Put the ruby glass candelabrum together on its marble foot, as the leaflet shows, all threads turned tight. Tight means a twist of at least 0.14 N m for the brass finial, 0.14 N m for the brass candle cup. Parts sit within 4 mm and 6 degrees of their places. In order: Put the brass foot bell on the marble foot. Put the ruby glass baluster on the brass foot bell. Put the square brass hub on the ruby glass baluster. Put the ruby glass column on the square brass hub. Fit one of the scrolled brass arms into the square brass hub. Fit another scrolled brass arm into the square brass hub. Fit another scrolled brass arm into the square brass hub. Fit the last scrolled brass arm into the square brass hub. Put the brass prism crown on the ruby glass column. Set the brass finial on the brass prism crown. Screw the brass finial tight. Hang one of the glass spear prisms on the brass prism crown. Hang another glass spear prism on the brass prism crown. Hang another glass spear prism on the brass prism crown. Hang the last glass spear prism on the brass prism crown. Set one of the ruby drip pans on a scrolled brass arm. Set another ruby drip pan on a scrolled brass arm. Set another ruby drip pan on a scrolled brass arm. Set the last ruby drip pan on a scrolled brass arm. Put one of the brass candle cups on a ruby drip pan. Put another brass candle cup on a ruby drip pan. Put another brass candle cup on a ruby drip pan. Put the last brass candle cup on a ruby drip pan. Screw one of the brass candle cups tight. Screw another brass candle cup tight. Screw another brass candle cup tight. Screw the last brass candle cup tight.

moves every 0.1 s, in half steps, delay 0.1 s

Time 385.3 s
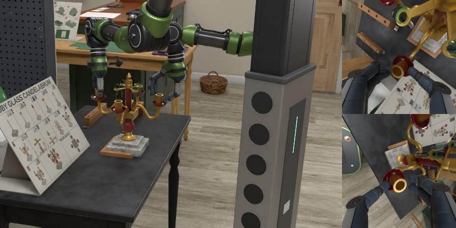C518 R493630695455589512414454524037t500472645i512527647m488527647e588574680 L436630708485591538539541418036t500527646i512474647m488474647e484564629

R501500509506354498500 L508498504496354501500
R500500507506354498500 L506498505496354501500
R497500507506354498500 L505498507496354501500
R495498503506354498500 L503500505497354499500
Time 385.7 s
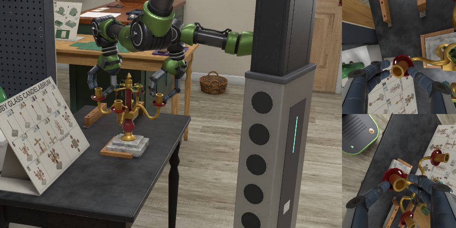C518 R492630695461589477425454452037t500472645i512527647m488527647e584574679 L436630709462592512587540472036t500527646i512474647m488474647e485562633

R495498503507358500500 L502498506497358499500
R494498502507374500500 L501498504497374499500
R496500501504396499500 L501498504497396499500
R497498499504434499500 L501498502498434501500
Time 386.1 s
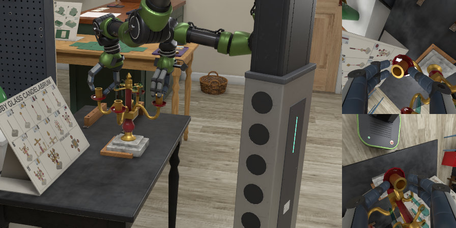C518 R492630696487590459481457412037t500472645i512527647m488527647e578575680 L436630710465591479582541541036t500527646i512474647m488474647e482558639

L502498499500466500500
hold
R502498496500498500500
hold
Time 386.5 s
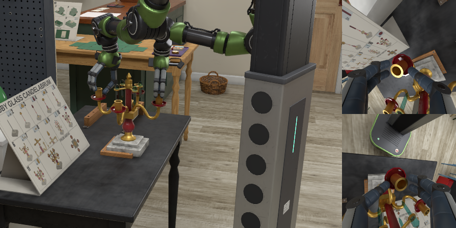C518 R492630696496591458500458409037t500472645i512527647m488527647e577575681 L436630710470591472571541557036t500527646i512474647m488474647e481557640

hold
R500506500t500508500i500492500m500492500 L501506497t500491500i500508500m500508500
R500510500t500512500i500488500m500488500 L501510497t500488500i500512500m500512500
R502510499i500488500m500488500 L501510497t500492500i500508500m500508500
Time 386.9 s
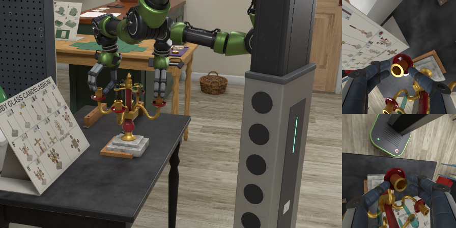C518 R492631696497591458500458409031t500476645i512524647m488524647e577575681 L436630710470591472571541557030t500523646i512477647m488477647e481557640

Rt500503499i500497499m500497499 Lt500497498i500503499m500502499
Rt500504497i500496497m500498498 Lt500494497i500505498m500503498
Rt500507496i500493496m500495497 Lt500490495i500508496m500506497
Rt500508497 Lt500491497i500508497
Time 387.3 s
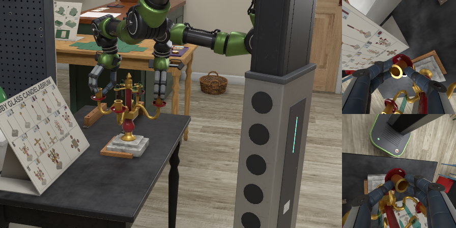C518 R492632696497591458500458409021t500481645i512520646m488519646e577575681 L436631710470591472571541557022t500519645i512480647m488481646e481557640

R502498499500504500500t500508498i500492498m500494498 L501500497500504500500t500491497i500509497m500507498
R503498498498526501500 L502498496501526502500
R505498497498556501500 L503498493503556501500
R508500494497592502500 L503498491503594501500
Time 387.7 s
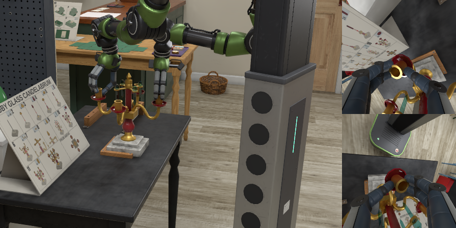C518 R492632696493590458493458410020t500482644i512519646m488518646e578575680 L436632710468591475575541552020t500518644i512480646m488481646e482558639

R510500493496620501500 L502498489504620499500
R510500493496636501500 L501498487504636499500
R509500492494642499500 L499500488504644499500
R506500491494644499500 L496500488503646501500
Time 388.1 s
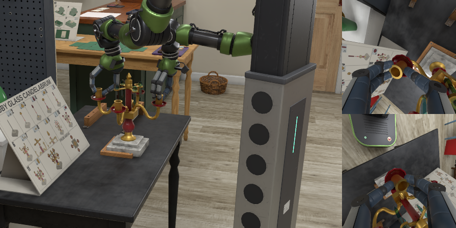C518 R493632695468589469440455434020t500482644i512519646m488518646e584574679 L437631709460592502592540496020t500518644i512481646m488482646e485563633

R505500489494646499500 L495500489503646501500
R503500491496646501500 L495500489503646501500
R500498490496646501500 L492498491503646501500
R498500490494646502500 L492500491502646499500
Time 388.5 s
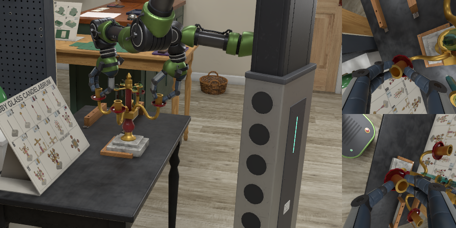C518 R493632695454589501411454500020t500481644i512519646m488518646e588574680 L436631708475591533559541430020t500518644i512480646m488482646e484564629

R496500491494646502500 L491500494503646498500
R493500490494646502500 L491500497504646499500
R490498492494646502500 L492498498504646499500
R488498494494646502500 L493498500506646501500
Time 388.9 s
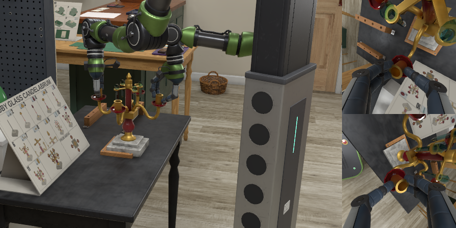C518 R493632694469589533441455567020t500481644i512519646m488518646e585574682 L435632708509590542489543410020t500518644i512480646m488481646e480562631

R488500496495646503500 L494498502503646501500
R488500496495646503500 L495500503504646499500
R487500499495646503500 L497500507504646499500
R490498502495646503500 L497500507506646501500
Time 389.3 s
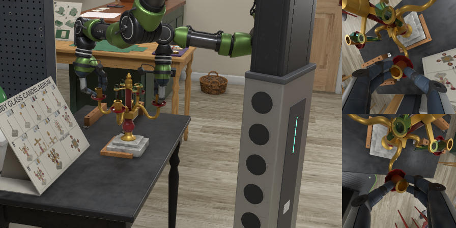C518 R492632694502590543510457590020t500481644i512519646m488518646e578575682 L434631708539589523427545449020t500518644i512481646m488482646e475557637

R489498505495646503500 L501498509506646501500
R492498506495646503500 L504498509506646501500
R493500507497642502500 L506498508504642499500
R496500505497626502500 L506498505504626499500
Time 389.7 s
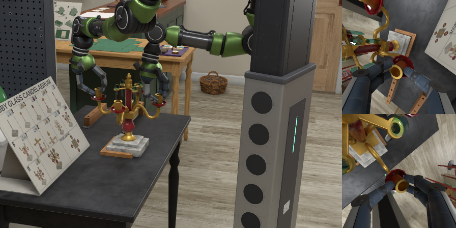C518 R491631694532591525574459554020t500482644i512519646m488518646e572575682 L434631709544589489414546521020t500518644i512481646m488482646e472551644

R498498504498602501500t500506498i500493498m500495499 L506498505504602499500
R498498501498566501500t500504499i500494498m500496499 L504498502504566499500
Rt500505499m500495499
Rt500505498
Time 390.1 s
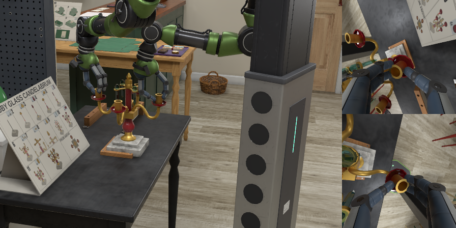C518 R491631695540592504591460507020t500482645i512519646m488519646e570575682 L434631710532589469438545564020t500518644i512480646m488482646e473549646

hold
R502500499
L502498499500500500500t500495499i500507498m500504499
hold
hold
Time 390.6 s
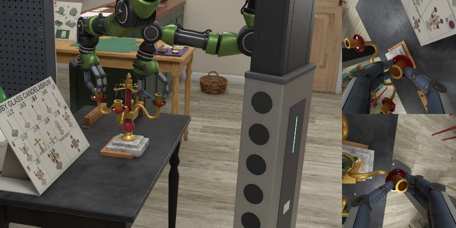C518 R491631695540592503592460505020t500481644i512519646m488518646e571575682 L434632710532589468439545566021t500519645i512480646m488481646e473549646

hold
R502500499
hold
L502498496
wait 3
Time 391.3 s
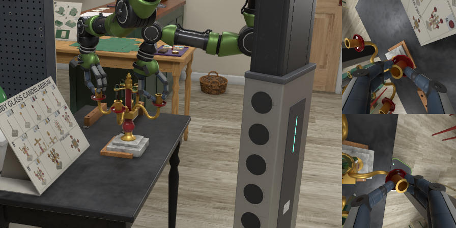C518 R491632695540592503592460505020t500481644i512519646m488518646e571575682 L434631710532589469439545566021t500519645i512481646m488482646e473550646

R502498499500502500500t500503499i500497499m500497499 L502498499500502500500t500497499i500503499m500502499
R502498499500500500500t500499500i500499500m500499500 L502498499500498500500t500499500i500500501m500500501
R502494496503476501500t500498500i500501500m500502500 L501494497499476498500t500502500i500498500m500498500
R504490495503444501500t500497500i500503500m500503500 L498490494497444499500t500503500i500497500m500497500
R504490492504406499500t500497500i500504500m500504500 L498490490497406499500t500504500i500496499m500496499
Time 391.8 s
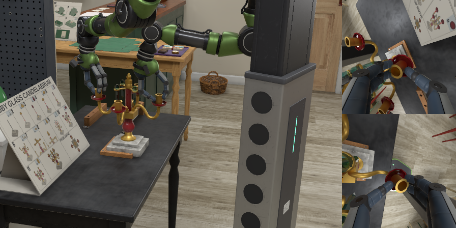C518 R491631695539592508591460515024t500479644i512521646m488520646e571575682 L434631710535589472433545558025t500521645i512479647m488480646e473550645

R505494489504378499500t500495500i500505500m500506500 L496492488496378501500t500506500i500495500m500495500
R506496488504362499500t500495501 L498496487496362501500m500495500
R508498490504356499500i500503500m500504500 L501498487494356502500t500504500
R509500492504356499500 L502498489494354502500
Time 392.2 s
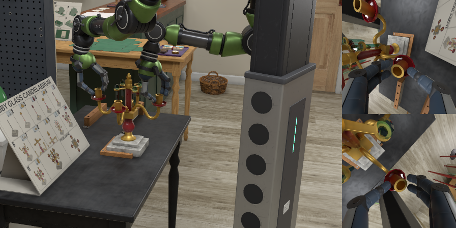C518 R492630694523591534558459570034t500474645i512525646m488525647e575575682 L434630709546589501411546498035t500526645i512474647m488475646e474554640

R509500496504356499500 L505498489494354502500
R512500496503354498500t500499500 L506498491494354502500
R512500499503354498500 L509500492494354502500
R510500500503354498500 L510500493496356501500
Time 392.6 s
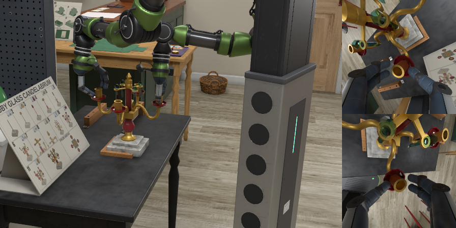C518 R492630694490590543487456589036t500473645i512526646m488526647e582575682 L435630708531590532442544431036t500527645i512474647m488474646e478560633

R508500502504356499500 L510500493496356501500
R508500504504356499500 L509498496496356501500
R508500504506354498500 L509498499496354501500
R506500505506354498500 L510498500496354501500
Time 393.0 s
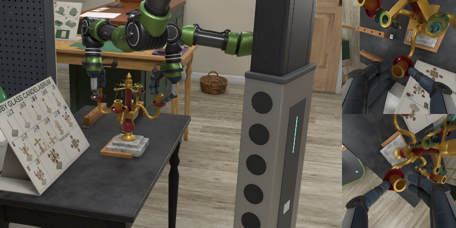C518 R493630695461589524426454550037t500472645i512526646m488526647e587574681 L436630708498591542512542410036t500527645i512474647m488474646e483564629

R505498507506354498500 L511498502496354501500
R503498508506354498500 L509498503496354501500
R500498507506354498500 L508500504494354499500
R499500506506354498500 L505500504496354501500
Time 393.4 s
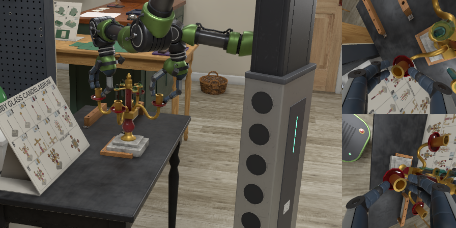C518 R493630695455589490414454478037t500472645i512526646m488526647e587574679 L436630709468591524575540447036t500527645i512474647m488474646e485564630

R497500507506354498500 L503498508496354501500
R496500505506354498500 L502498506496354501500
R495498503507358500500 L500498507497358499500
R494498502507374500500 L501498504497374499500
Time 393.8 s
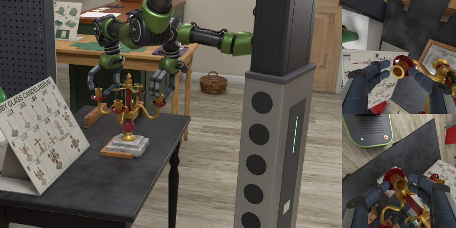C518 R492630696477590462459456420037t500472645i512526646m488526647e581575680 L436630709461591490590541518036t500527645i512474647m488474646e483560637

R496498501504398499500 L502498503500396500500
R497498499504434499500 L501498502500434500500
L502498499500466500500
R501498497501488502500
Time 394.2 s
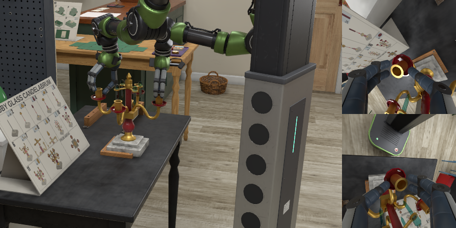C518 R492630696496591458499458409037t500472645i512526646m488526647e577575681 L436630710470591472572541557036t500527645i512474647m488474646e481557640

hold
hold
hold
R501504497t500508500i500492500m500492500 L502504496t500493500i500508500m500507500
R501508497t500512500i500488500m500488500 L502510496t500489500i500512500m500511500
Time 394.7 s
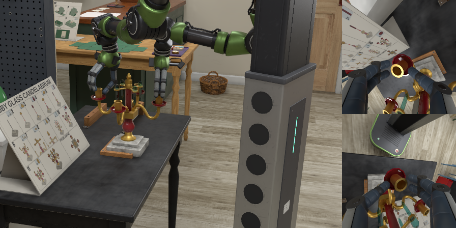C518 R492630696496591458500458409036t500473645i512526646m488526647e578575681 L436630710470591472571541557036t500527645i512474647m488474646e481557640

R501508497 Lt500489500m500511500
Rt500503499i500497499m500497499 L502504499t500498500i500502500m500501500
Rt500505498i500495498m500496498 Lt500497498i500504498m500501499
Rt500509496i500492497m500493497 Lt500493497i500507497m500504498
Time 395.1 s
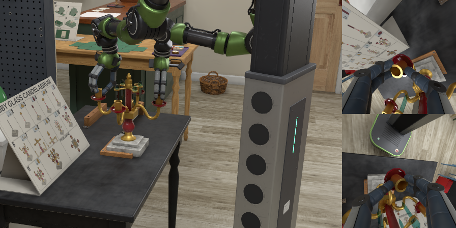C518 R492631696496591458500458409022t500480646i512520647m488519647e578575681 L436631710470591472571541557023t500520646i512480648m488480647e481557640

Ri500492497 Lt500492496i500509496m500507497
R502500499500504500500t500510497i500491497m500492498 L501500497500504500500t500491497i500510497m500508498
R503500498500528500500t500509497 L502500496501526502500i500510497
R505500497497556499500i500491497 L503498493503556501500
R508500494496592501500m500492497 L505498489503594501500
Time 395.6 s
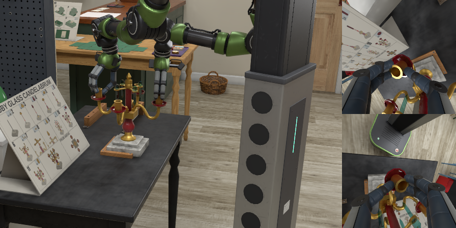C518 R492631696493591458494458410020t500482645i512519646m488518647e579575680 L436631710468591475575541552020t500519644i512481647m488482646e482558639

R510500493496620501500 L504498488504620499500m500506498
R510500493496636501500 L504500488504636499500
R509500492494644499500 L501500487503642498500
R506500491494646499500 L499500488502646499500
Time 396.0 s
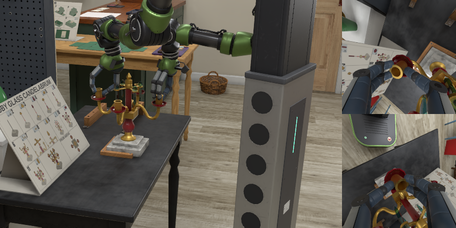C518 R493631695468589469440455434019t500482645i512519646m488518646e585574679 L437631709460592502592540496020t500519644i512481647m488482646e485563633

R505500489494646499500 L495500489503646501500
R502500489496646501500 L495500489504646499500
R500500490496646501500 L494500492504646499500
R498500490494646502500 L493500493503646498500
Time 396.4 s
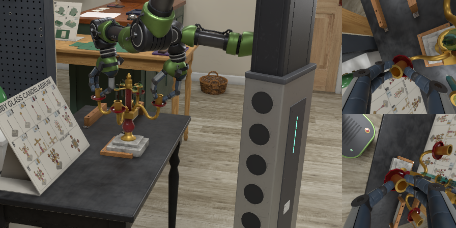C518 R493631695454589502411454501019t500482645i512519646m488518646e588574680 L436631708476591533559541430020t500519644i512481647m488482646e484564629

R496500491494646502500 L492500496503646501500
R494500492494646502500 L491500497503646501500
R490500492494646502500 L493498500504646499500
R488500494494646502500 L494498502504646499500
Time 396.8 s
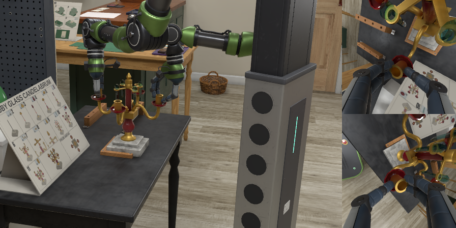C518 R493631694469589533441455567019t500481645i512518646m488518646e585574682 L435631708509590542489543410020t500519644i512481647m488482646e481562631

R488500496495646503500 L494498502504646499500
R489498498495646503500 L495500503506646501500
R488498501495646503500 L496500505506646501500
R488498501495646503500 L498500508506646501500
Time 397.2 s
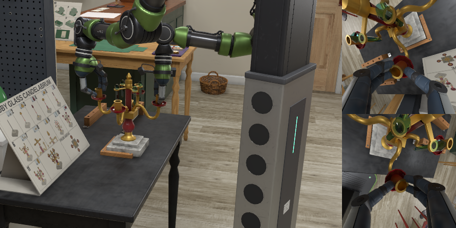C518 R492631694502590543510457590019t500481645i512518646m488518646e578575682 L434631708539589523427545449020t500519644i512481647m488482646e475557636

R490500502495646503500 L501498509506646501500
R492500506497644502500 L504498509506646501500
R493500507497642502500 L506498508504644499500
R496500505497626502500 L507498507504626499500
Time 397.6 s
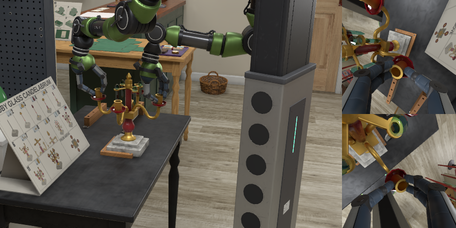C518 R491631694532591525574459553019t500482644i512519646m488518646e572575682 L434631709544589489414546521020t500519644i512482647m488482646e473551643

R498500504497602502500 L506498505504604499500
R499500503498566501500 L505498504504566499500
hold
hold
